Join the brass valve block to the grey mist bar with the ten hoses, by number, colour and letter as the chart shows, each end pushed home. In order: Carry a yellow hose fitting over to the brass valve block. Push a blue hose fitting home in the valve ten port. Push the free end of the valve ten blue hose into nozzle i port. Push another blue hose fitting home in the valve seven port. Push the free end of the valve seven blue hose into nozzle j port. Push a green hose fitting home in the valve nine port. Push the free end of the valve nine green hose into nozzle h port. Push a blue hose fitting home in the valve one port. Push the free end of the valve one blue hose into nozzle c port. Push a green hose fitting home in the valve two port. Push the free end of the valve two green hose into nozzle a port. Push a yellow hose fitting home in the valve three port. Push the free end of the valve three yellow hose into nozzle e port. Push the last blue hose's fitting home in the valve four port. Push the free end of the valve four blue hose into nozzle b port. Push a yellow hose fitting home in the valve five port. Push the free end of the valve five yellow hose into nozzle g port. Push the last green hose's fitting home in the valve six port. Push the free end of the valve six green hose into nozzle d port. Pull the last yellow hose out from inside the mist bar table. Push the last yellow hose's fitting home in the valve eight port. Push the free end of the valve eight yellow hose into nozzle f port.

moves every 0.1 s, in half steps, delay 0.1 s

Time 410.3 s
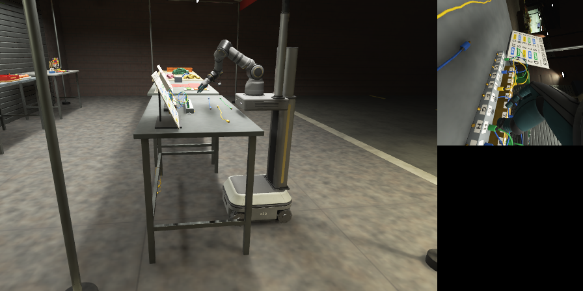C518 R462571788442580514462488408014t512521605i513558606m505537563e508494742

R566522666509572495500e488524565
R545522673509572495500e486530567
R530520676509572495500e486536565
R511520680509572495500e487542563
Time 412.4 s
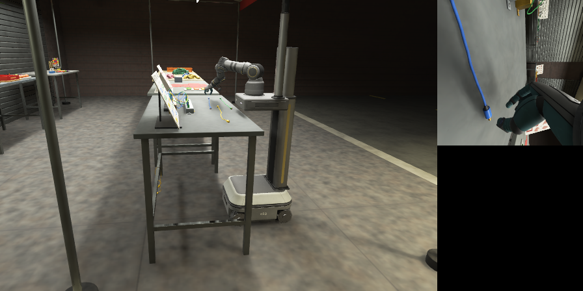C518 R475588881496577564400501494014t512521605i513558606m505537563e507521782

R500500498500500500500
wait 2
R502508500
R504518501500498500500
R506532501
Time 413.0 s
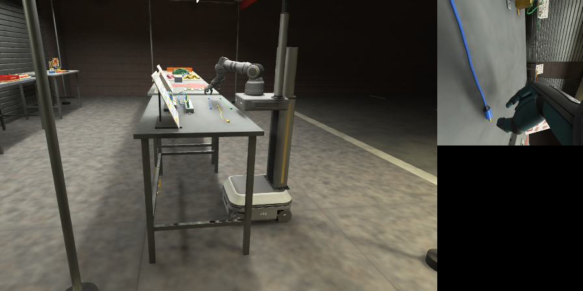C518 R475588881496577564400500494014t512521605i513558606m505537563e507521782

R506540501500496500500
R504540501
R504534503
R502528502
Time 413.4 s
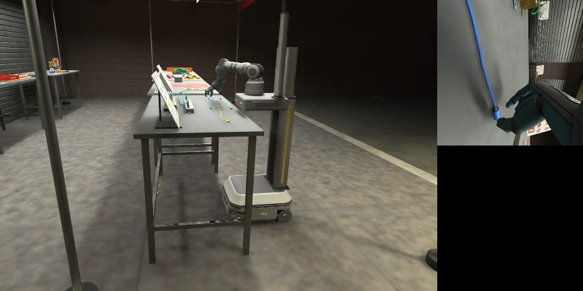C518 R476592881496577564400501493014t512521605i513558606m505537563e508524784

R499520504
R500512502
hold
hold
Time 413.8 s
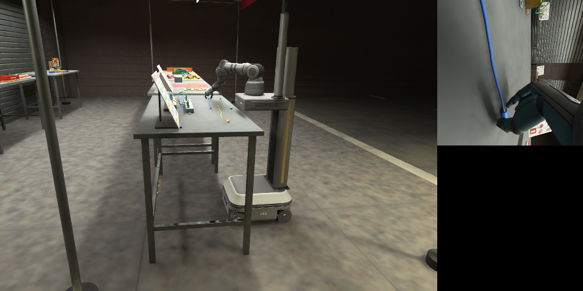C518 R476597881495577564400500492014t512521605i513558606m505537563e509526785

R500500500
hold
Ri500499500
Rt500503500i500496500
R500502500t500506500i500494500
Ri500494500
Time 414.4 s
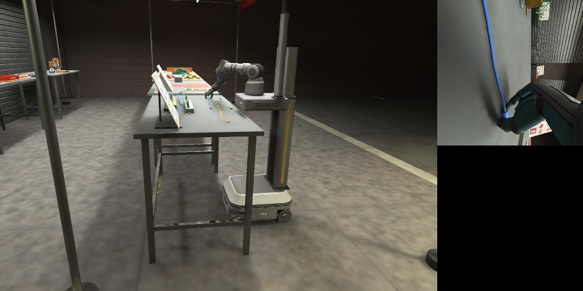C518 R476597881495577564400500492013t512521605i513557606m505537563e509526785

Rt500505500i501493500
Rt500504500i501493500
R500502500t500504500i501492499
Rt500501500i501492499
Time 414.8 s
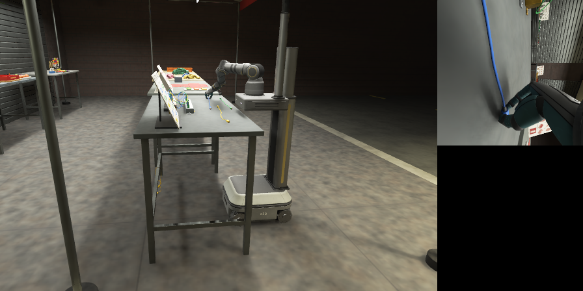C518 R476597881495577564400500492004t513527605i513552607m505537563e509526785

R500500500t501506498i502490497m500500499
R500496500t502512495i503485494m500500497
R500484500t502518493i504481492
R500472500m500500497
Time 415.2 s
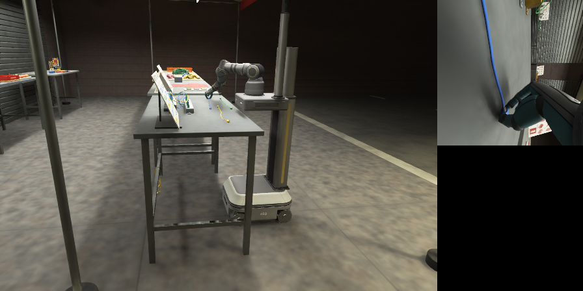C518 R476597881495577564400500492003t513528605i513549606m505537562e509526785

R500464498t501515495i499485494m500500497
R500460500t505516495i494484493
R498466500t508508498i493488495m500500497
Rt509505499i499492497
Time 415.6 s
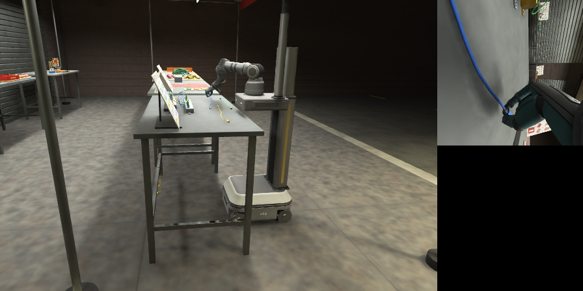C518 R476592882495577564400500492001t508529604i513548606m506537558e509523784

Rt507508498i501493498m500500497
hold
Rt499504499i501495499m500500498
Ri501496498m500501499
